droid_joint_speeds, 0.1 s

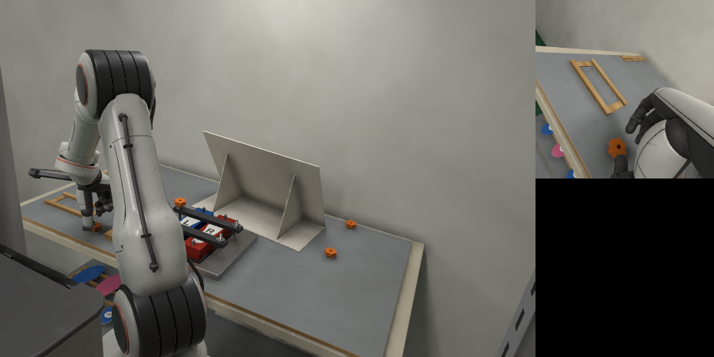R joints -62 25 107 -65 29 75, 422 540 42, 3 2 -100, 88 46 4, 25, tips 23 34 154, 24 99 156, 9 61 105, -14 57 94, -30 55 85. Torso joints 501. Base. Camera -322 -315 683, 84 37 -39, 45 -89 11

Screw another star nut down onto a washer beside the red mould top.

[0.00, 0.02, 0.01, -0.04, -0.01, 0.05, 0.82, 0.000, 0.000, 0.000, 0.000, 0.000, 0.000, 0.000, 0.000, 0.000, 0.000, 0.000, 0.000, 0.000, 0.000, 0.000, 0.000, 0.000, 0.000, 0.00]
